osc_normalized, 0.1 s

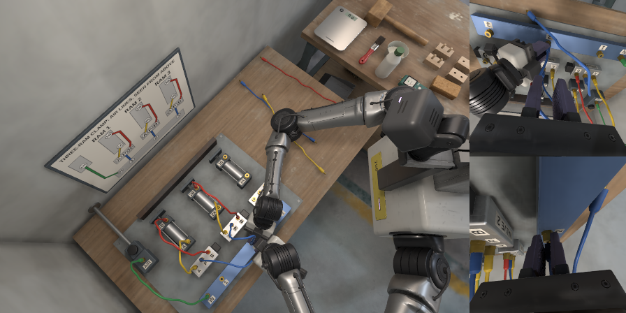R 460 180 65, 22 55 -81, -93 37 0, 11. L 438 217 229, 18 -14 -97, 61 79 0, 19. Base. Camera 528 222 1170, 2 -31 -95, -100 -7 0

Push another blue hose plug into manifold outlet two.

[0.000, -0.001, -0.012, 0.002, -0.001, -0.004, 0.99, 0.000, 0.000, 0.000, 0.000, 0.000, 0.000, 0.59, 0.000, 0.000, 0.000]
